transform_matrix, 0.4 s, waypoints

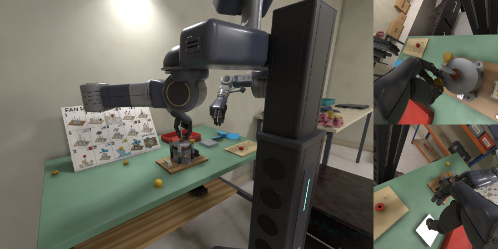R 320 -194 151, 0 0 -100, -34 94 0, 40, tips 15 19 124, 24 74 125, 6 74 125, -10 41 66, -21 39 59. L 359 32 111, 12 4 -99, 63 77 11, 7, tips 19 -36 123, 28 -66 125, 4 -51 120, -10 -43 56, -22 -41 51. Base. Camera -312 503 388, 78 -58 -26, -60 -80 -2
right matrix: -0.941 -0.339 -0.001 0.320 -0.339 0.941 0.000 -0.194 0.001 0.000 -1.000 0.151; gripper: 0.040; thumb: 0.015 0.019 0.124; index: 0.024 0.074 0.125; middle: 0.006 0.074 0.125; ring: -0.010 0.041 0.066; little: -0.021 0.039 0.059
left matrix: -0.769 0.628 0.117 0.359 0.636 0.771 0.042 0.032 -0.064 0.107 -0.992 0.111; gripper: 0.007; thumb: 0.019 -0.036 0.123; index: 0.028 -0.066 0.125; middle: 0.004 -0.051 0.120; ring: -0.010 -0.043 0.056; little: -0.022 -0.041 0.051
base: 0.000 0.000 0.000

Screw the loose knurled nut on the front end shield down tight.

right matrix: -0.941 -0.339 0.000 0.319 -0.339 0.941 -0.001 -0.194 0.000 -0.001 -1.000 0.152; gripper: 0.039; ring: -0.010 0.041 0.065; little: -0.021 0.039 0.060
left matrix: -0.809 0.578 0.109 0.351 0.585 0.809 0.052 0.029 -0.058 0.106 -0.993 0.113; gripper: 0.013; thumb: 0.019 -0.032 0.123; index: 0.029 -0.069 0.125; middle: 0.004 -0.054 0.120; ring: -0.011 -0.043 0.055; little: -0.021 -0.041 0.051
